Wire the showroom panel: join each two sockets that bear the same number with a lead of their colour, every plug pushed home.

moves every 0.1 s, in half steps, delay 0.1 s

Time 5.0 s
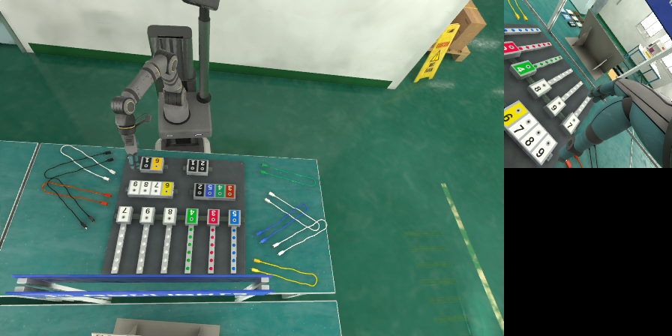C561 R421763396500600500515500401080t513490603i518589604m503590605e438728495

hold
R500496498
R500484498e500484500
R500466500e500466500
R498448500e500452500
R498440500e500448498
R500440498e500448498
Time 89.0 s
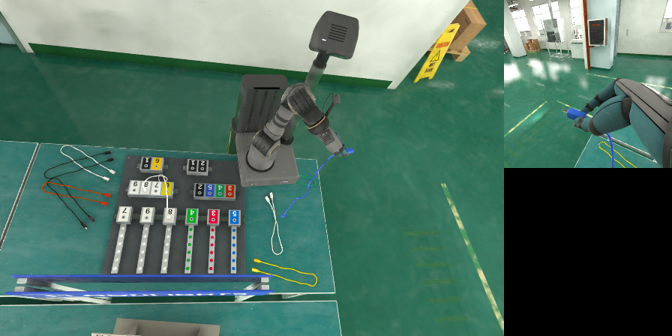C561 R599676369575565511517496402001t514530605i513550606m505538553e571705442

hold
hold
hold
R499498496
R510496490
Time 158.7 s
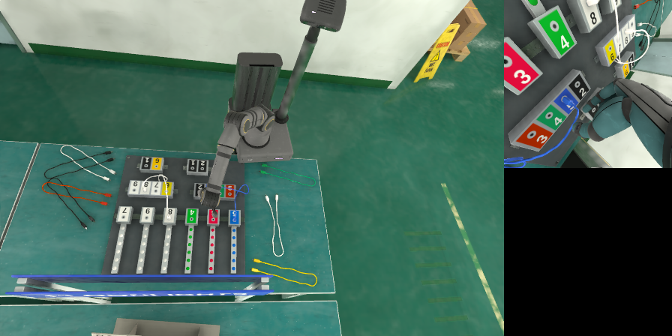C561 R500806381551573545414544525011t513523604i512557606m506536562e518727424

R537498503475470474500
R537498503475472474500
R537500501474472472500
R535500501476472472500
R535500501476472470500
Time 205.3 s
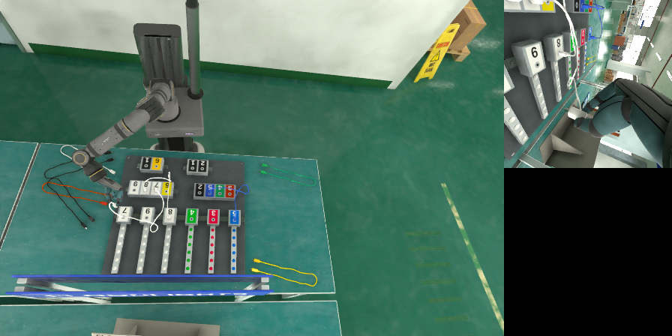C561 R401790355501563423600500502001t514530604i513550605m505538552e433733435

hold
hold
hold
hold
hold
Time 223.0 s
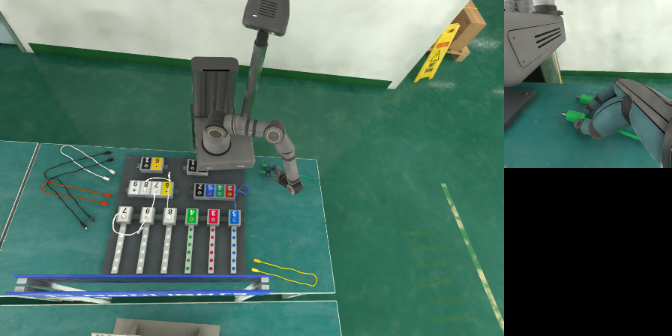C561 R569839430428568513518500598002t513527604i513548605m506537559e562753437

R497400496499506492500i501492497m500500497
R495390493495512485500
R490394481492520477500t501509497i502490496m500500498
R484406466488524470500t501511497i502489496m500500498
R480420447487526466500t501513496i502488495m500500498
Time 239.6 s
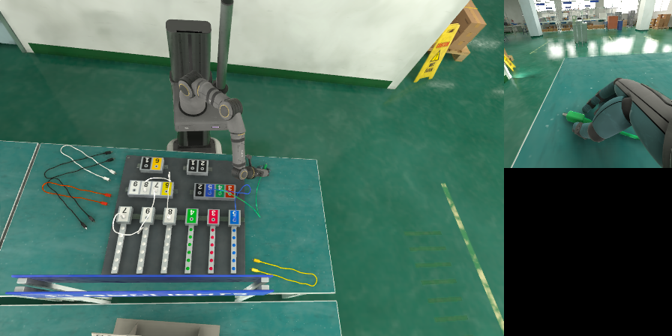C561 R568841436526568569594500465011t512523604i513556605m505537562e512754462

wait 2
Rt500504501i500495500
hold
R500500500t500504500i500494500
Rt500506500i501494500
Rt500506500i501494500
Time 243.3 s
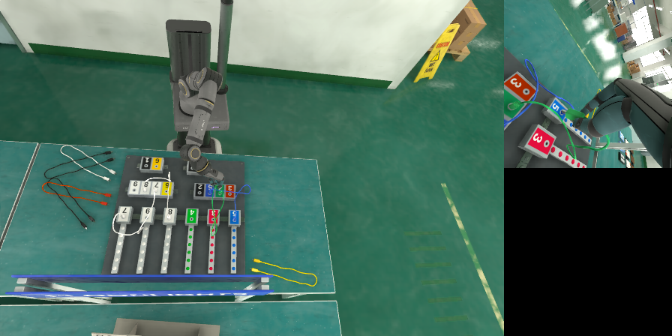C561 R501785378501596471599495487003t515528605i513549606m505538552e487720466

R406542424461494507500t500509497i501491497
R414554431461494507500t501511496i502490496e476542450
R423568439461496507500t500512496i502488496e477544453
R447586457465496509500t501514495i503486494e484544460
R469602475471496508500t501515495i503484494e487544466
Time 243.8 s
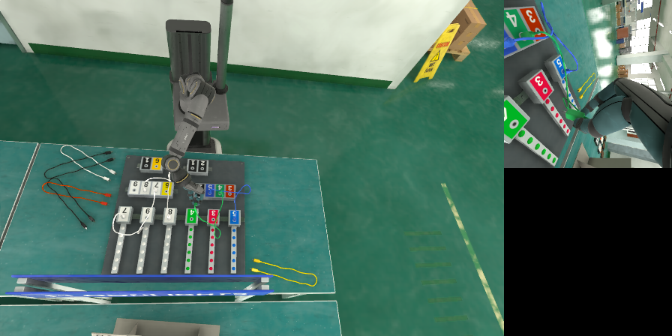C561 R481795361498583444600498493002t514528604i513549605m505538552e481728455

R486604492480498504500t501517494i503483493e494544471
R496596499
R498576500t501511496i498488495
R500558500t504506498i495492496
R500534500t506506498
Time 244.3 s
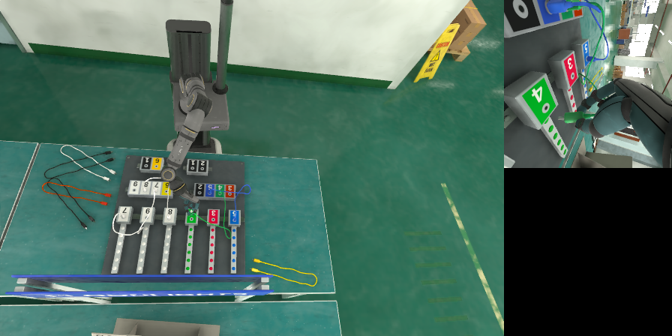C561 R477815358497574433600500495001t511530604i520548606m505538552e479738448

Rt505508498i500493498
hold
hold
Rt500508498
hold
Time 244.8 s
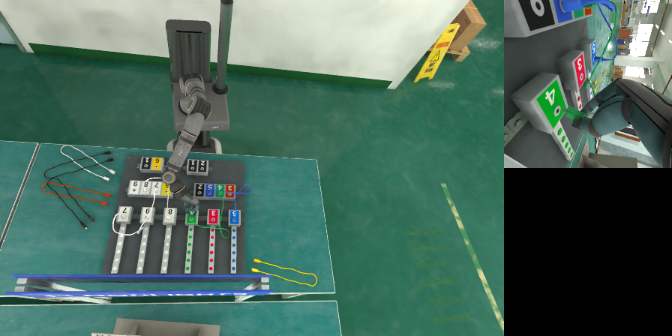C561 R477821357497574433600500495003t516528604i513549606m505538552e479740447

hold
hold
R500500502
hold
Rt499507498
hold
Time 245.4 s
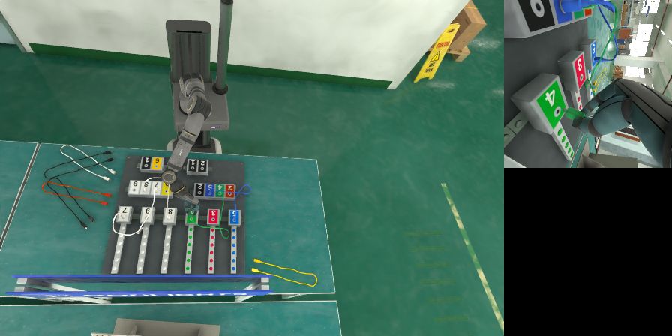C561 R477821358497574433600500495003t516528604i513549606m505538552e479740447

R498498500
hold
hold
R500502502491500504500
R500506502481500510500
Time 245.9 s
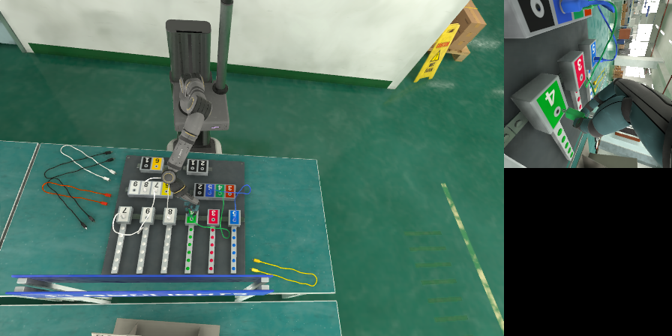C561 R477820358496574433600500495003t515528604i513549606m505538552e479740447

R501508504476500511500
R498510502474500511500
R498508502481500508500
R500506500
R500506500
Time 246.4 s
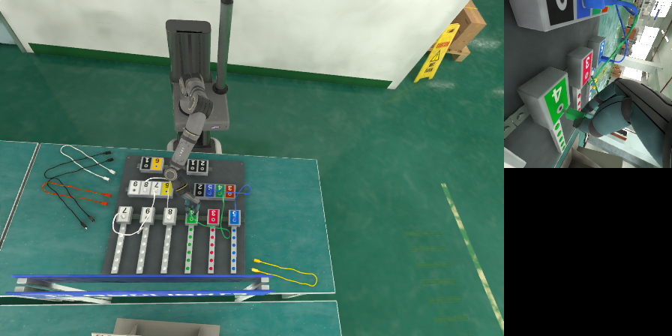C561 R477822358492562422600506494003t515528604i513549606m505538552e481739448

R500506500
R498508500t499507498i501491497
R500506500500502500500
R500506500500516500500
R502504500500530500500
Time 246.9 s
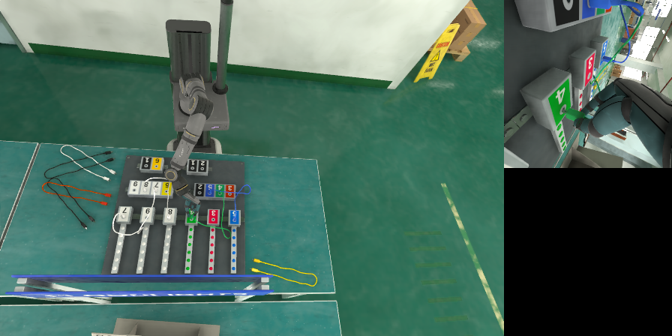C561 R477823358491561421600506494003t514528604i513549606m505538552e481740448

R504504499500540500500
R504504497500546500500t502509497i502489496
R504504497500546500500t502511496i502488495
R504504497502546500500t502513496i502486495
R504504497502546500500t502515495i502485494
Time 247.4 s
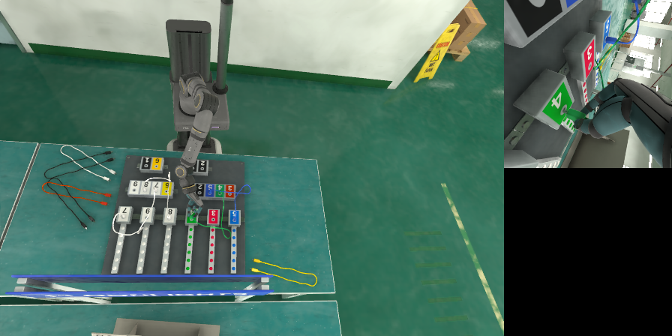C561 R478824358470561426594506467003t513528604i513548605m505538552e486737451

R502504498502544500500t503516494i503484493
R500504500500532502500t503517494i504483493
Ri503483493
hold
Rt504516494i496482492
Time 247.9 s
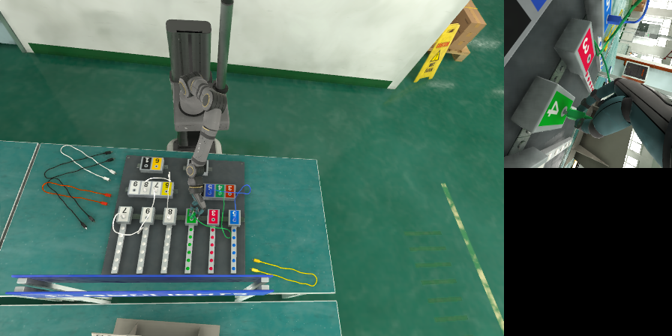C561 R479824358452561437582506443002t512529604i518548606m505538552e494737455

Rt505516494i501482492
Rt505514495i503485494
Rt503512496i500486494
Rt503514495i497484493
Rt504516495i501483493
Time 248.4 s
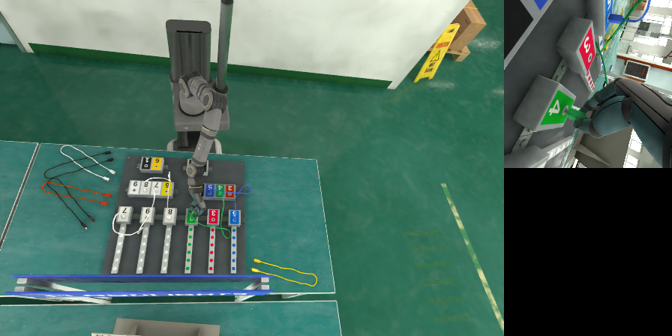C561 R478824358451561438582507443003t513528604i514549605m505538552e494738455

Rt504511497i502489496
Rt503509497i499490496
Rt503511496i498488495
Rt503514496i500487495
Rt503509498i501493498
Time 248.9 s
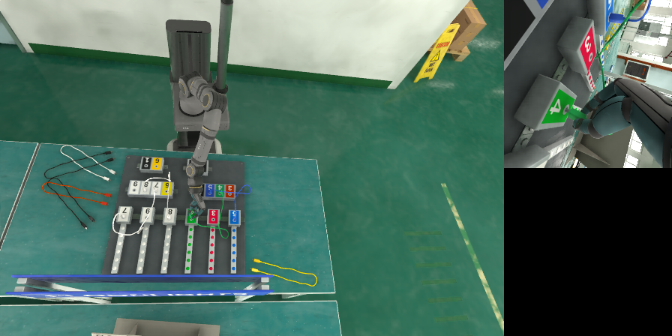C561 R478824358451561438582507443003t514527604i514548605m505538552e494738455

hold
hold
R500496500
R500494500506500497500
R502494498515500495500
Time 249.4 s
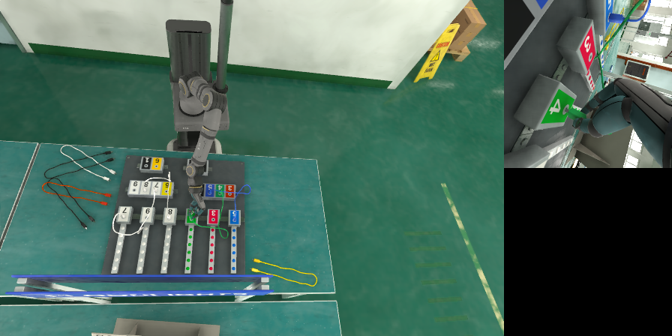C561 R478824358451561438582507443003t515528605i514549606m505538552e494737455

R499494496517500495500t501508498
R499496496512500498500i501491497
R500500498i501492497
R500506500502500500500
R498508500
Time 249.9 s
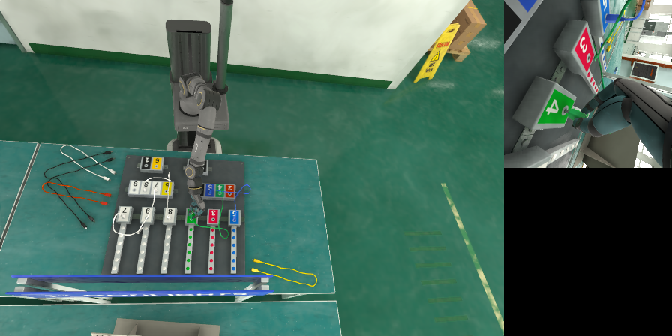C561 R478824358453567443582510443003t515528605i513549606m505538552e489734454

R498508500
Rt501509497i501491497
R500506500t502511496i502490496
Rt502513496i502488496
Rt502514495i502487495
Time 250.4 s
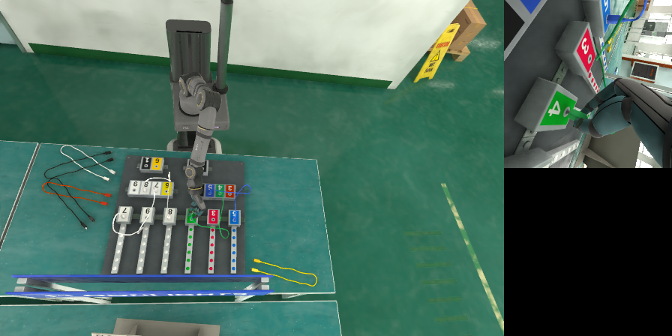C561 R478825358453568443582510443003t514528604i513549605m505538552e489735453

Rt503516494i503485494
Rt503517493i503483493
R496504499500494500500t504524489i504476488m500499501
R494506499500482500500t505531484i506469482
R492508500500470500500
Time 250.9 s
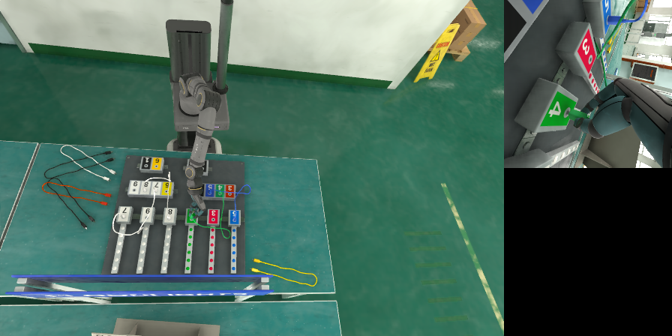C561 R478825358454567442583510445001t514529604i513549605m505538553e488735453

R490512500500462500500i507469481
R488514502502460500500m500501500
R488516502502460500500
R488518502502460500500
R488520502502460500500
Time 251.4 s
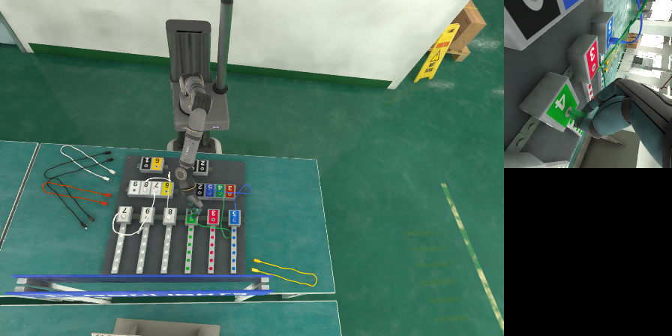C561 R478826357472567432595510470001t514529604i513548605m505538553e479735450

R488516500502460500500
R488516500502460502500
R488516500502466502500
R488516502502478502500
hold
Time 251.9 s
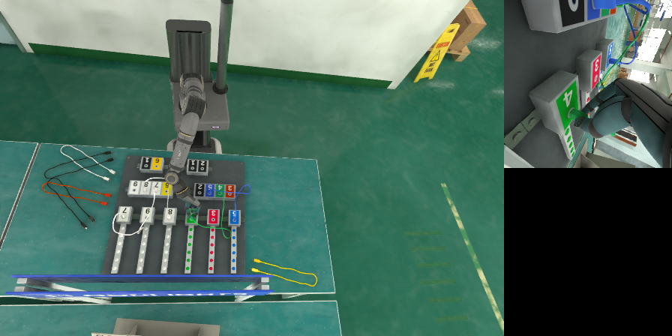C561 R477827357492567426600509498001t514530604i513549605m505538553e473739446

R492514501
hold
hold
R496508501t503517494i504481492
R500502500t500502500i500498500
R500500502t500499500i500501500
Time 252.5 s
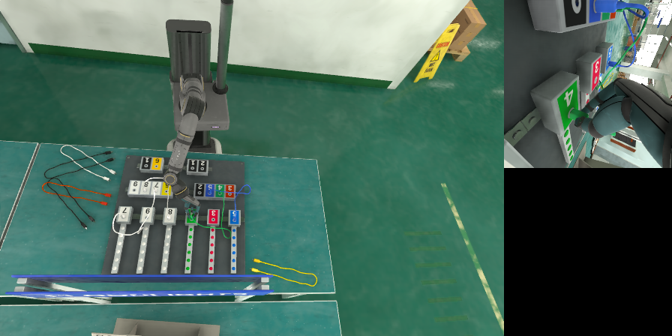C561 R477827358494567426600510500001t514530604i513550606m505538553e473740446

R499500504t500499500i500501500
R499498514t500498499i500501499e509490506
R497490525t501498499i500501499
R496470533t500495500i500504499m500500502
R495446536500502498500i500504500m500498504
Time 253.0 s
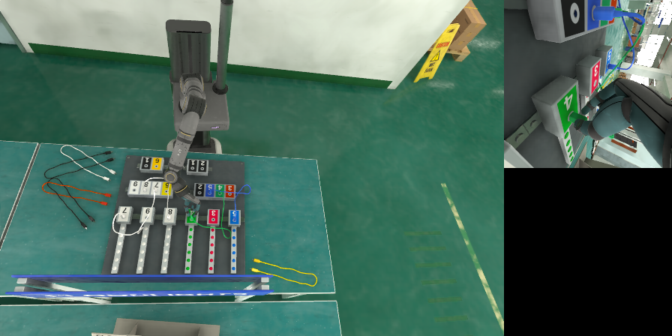C561 R477826361493568427599510500006t514527603i513553605m505538553e474738447

R497424537505508495500t499496501m500499503
R499412537512516490500m500499505
R502420530519524484500m500500504
R504436522523530481500m500500504
R510458508523532479500m500500503
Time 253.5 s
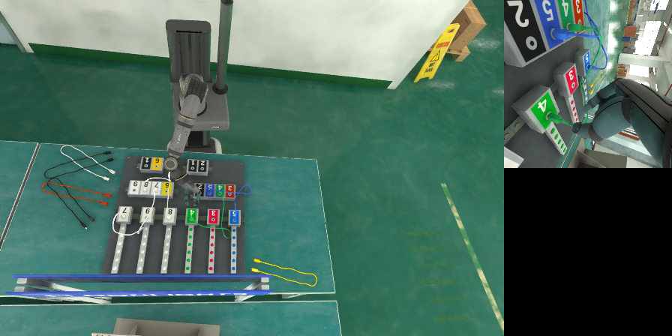C561 R477810368491573433599504490012t513522604i513557605m505537559e474724457

R512472500520534478500
R513486495518536478500
R515492491516536477500
R514498489514538479500
R514500489514538479500
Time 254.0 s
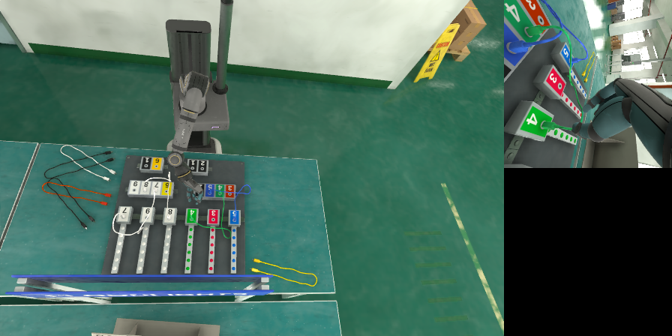C561 R480805369488584447593491464012t513522604i513557605m506536562e475720461

R515500491512540479500
R515498491510540480500
R514498489509540482500
R514498489507542484500
R516498489506542487500
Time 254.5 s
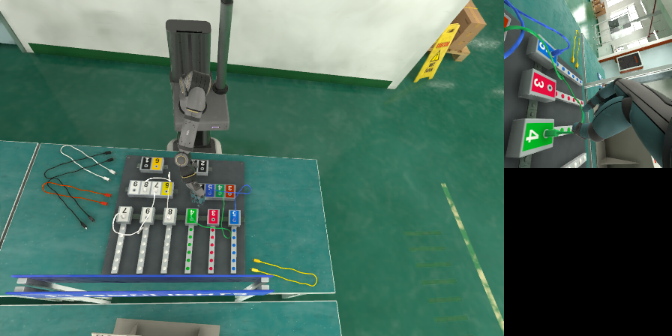C561 R483806367487590459575482437012t513522604i513557605m506536562e477720462

R515498491506544489500
R515498491506544491500
R515500491507544493500
R517500491507544495500
R516500489507546497500
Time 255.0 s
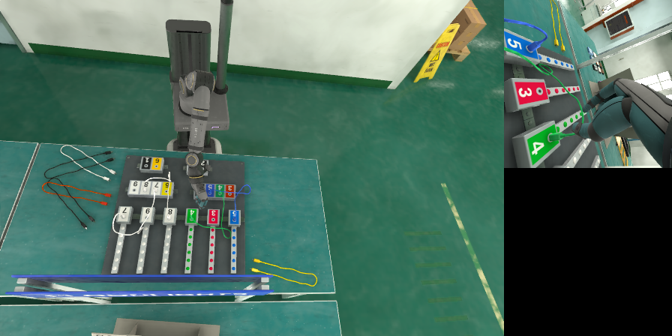C561 R486805365483593468551481416012t513522604i513557605m506536562e481719464

R516498489508546499500
R514498489508544500500
R516498489511544502500
R514498487511544504500
R514500487513544506500
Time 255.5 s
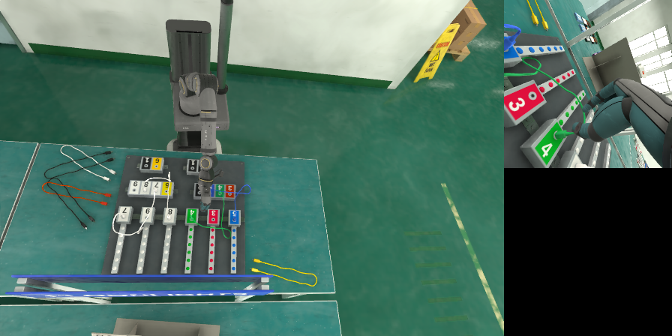C561 R490805363474595483516487402012t513522604i513557605m506536562e484722462

R514500489514542508500
R513500492515538505500
R509500492513532506500
R505500495511524504500
R501500496509518504500
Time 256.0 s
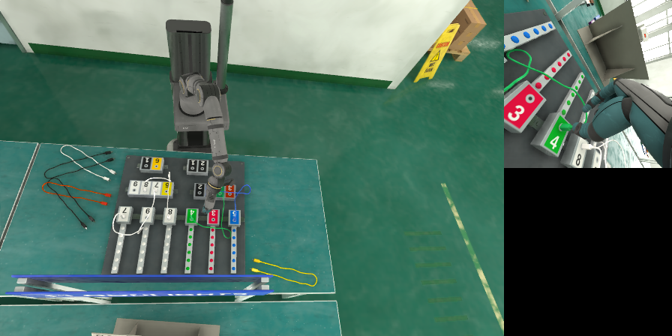C561 R493806361467595501488497401012t513522604i513557605m506536562e487729457

hold
hold
R500498500500502500500
hold
hold
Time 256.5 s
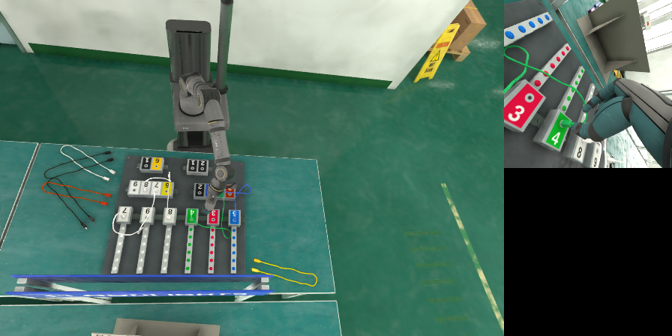C561 R493806361466594507481500402012t513522604i513557605m506536562e488733455

hold
B505504500
B512511500
B521518500
B529525500
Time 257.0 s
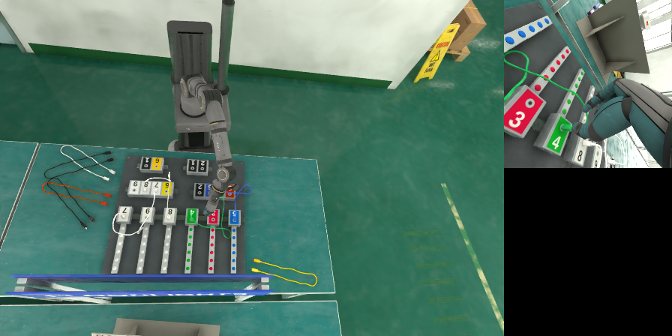C561 R496805359467594506481500402012t513522604i513557605m506536562e491733453

B536531500
B542536500
B546540500
B549543500
B551544500
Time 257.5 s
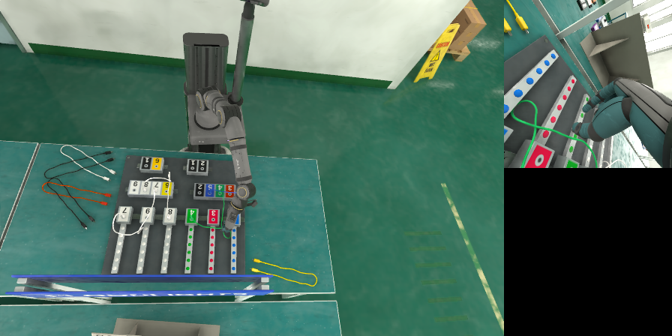C561 R518805340466594506481500402012t513522604i513557605m506536562e511733436

B551544500
B548542500
B544539500
B540535500
B534530500
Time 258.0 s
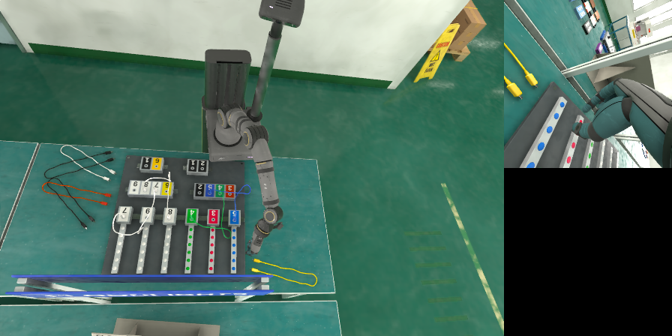C561 R542806320466594507481500402012t513522604i513557605m506536562e537733413

B527523500
B519516500
B510508500
hold
hold
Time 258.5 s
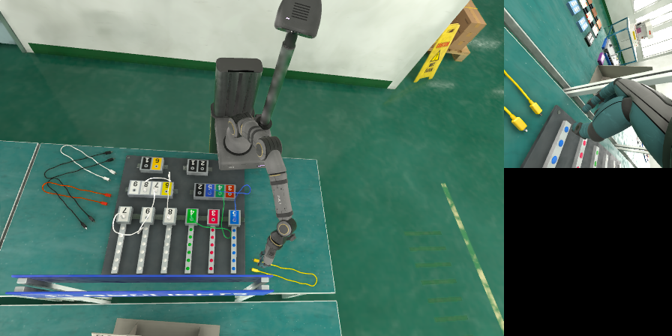C561 R555806308466594507481500402012t513522604i513557605m506536562e550733402

hold
hold
hold
hold
R500512502
R503526504
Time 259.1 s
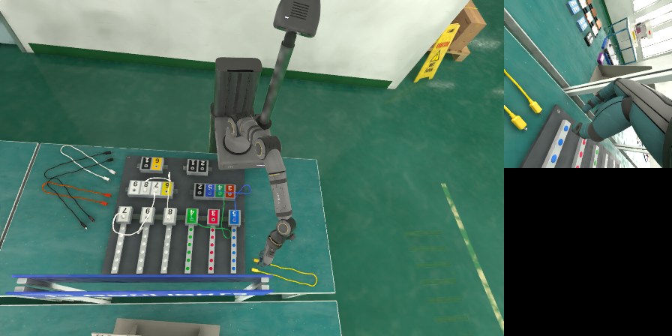C561 R555806309466594506481500402012t513522604i513557605m506536562e550733402

R507546507
R510562508
R512580512
R513594514
R515602513
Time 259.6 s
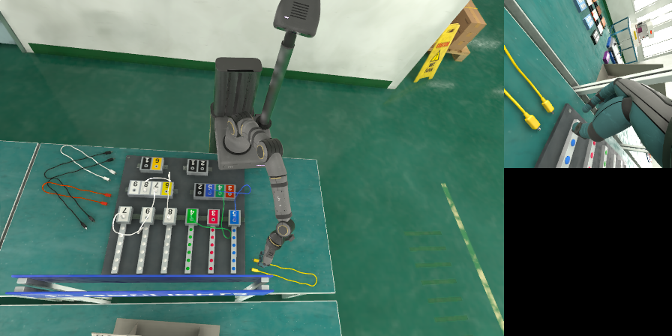C561 R556814310466594507481500402012t513522604i513557605m506536562e553737401

R512602512
R510588508
R505568505
R502546502
R500530500
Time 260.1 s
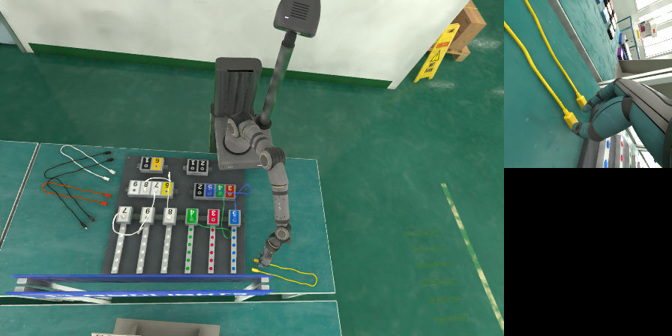C561 R559837313466594507481500402012t513522604i513557605m506536562e558748398

R500516500
hold
hold
hold
R498500500500502500500t500504500i500495500
R500500500500504500500
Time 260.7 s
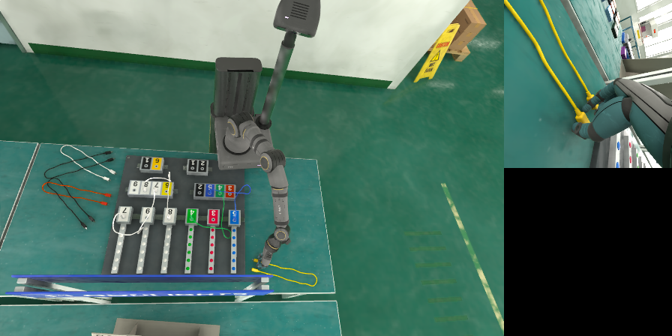C561 R559841313466594506481500402012t513522604i513557605m506536562e558751398

Rt500504500i500495500
Rt500504500i501495500
Ri501495500
Rt500504500i501494500
Rt500502500i500496499
